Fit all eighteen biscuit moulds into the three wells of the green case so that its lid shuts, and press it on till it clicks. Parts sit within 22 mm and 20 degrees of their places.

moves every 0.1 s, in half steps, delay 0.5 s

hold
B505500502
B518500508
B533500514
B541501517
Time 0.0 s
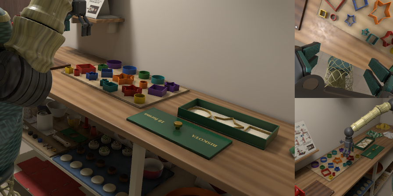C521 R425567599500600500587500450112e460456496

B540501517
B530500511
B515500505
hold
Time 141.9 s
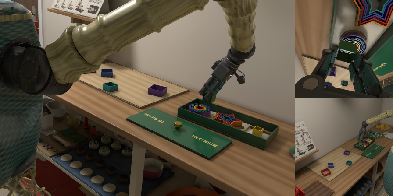C521 R575604546465590527440501420039e543493441

R577504427e490472548
R570502432e494476555
R559502440e503492544
R543506458e509510520
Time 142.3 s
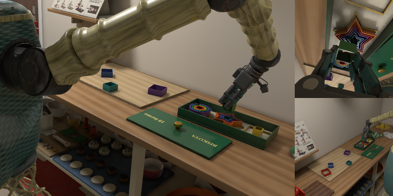C521 R592605530465589527440500420039e544498432

R526512472e514522500
R512510487
hold
hold
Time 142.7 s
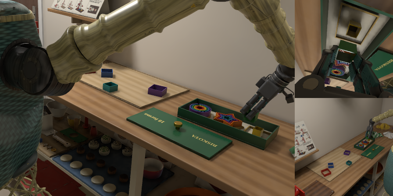C521 R611607513465590527440500420039e542492443

hold
hold
hold
hold
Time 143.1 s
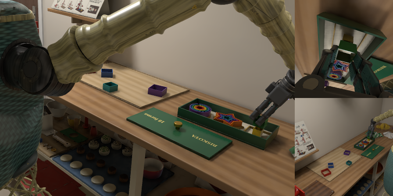C521 R615609509465590526440500420039e544494443

R494498503
hold
hold
R497500500
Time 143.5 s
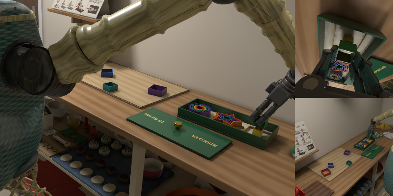C521 R615609509465590526440500420039e543494443

hold
R499512499
R500530500
R500542500
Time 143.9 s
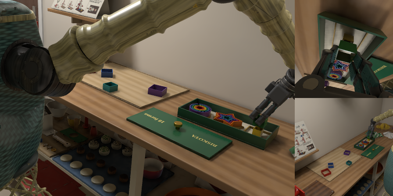C521 R614608510465590526440500420039e543493443

R500542500501502499500
R499534499
R499526499
R500518500
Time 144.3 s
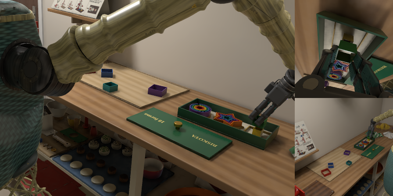C521 R614610509465590526440500420039e543494443

R499510501
R499504501500500500512
hold
hold
